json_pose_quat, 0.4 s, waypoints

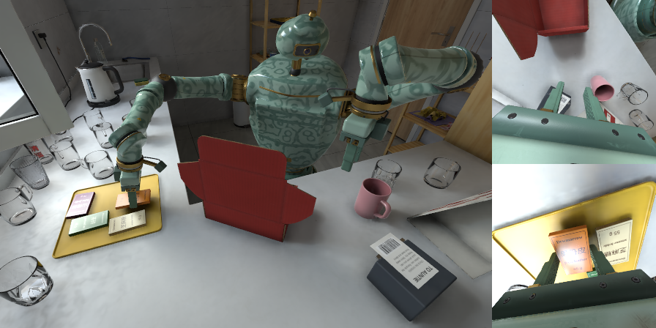R 692 -363 835, 12 -16 -98, 78 63 0, 57. L 549 227 1045, -1 1 -100, -95 30 1, 38. Base. Camera 1037 171 1369, -73 -31 -61, -38 92 -1
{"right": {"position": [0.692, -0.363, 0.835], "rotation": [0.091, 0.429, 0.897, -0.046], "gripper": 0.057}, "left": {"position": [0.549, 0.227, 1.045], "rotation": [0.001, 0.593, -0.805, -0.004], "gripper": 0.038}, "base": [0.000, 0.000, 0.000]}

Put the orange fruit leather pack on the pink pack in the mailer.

{"right": {"position": [0.585, -0.343, 0.907], "rotation": [0.087, 0.485, 0.869, -0.054], "gripper": 0.047}, "left": {"position": [0.549, 0.227, 1.046]}}
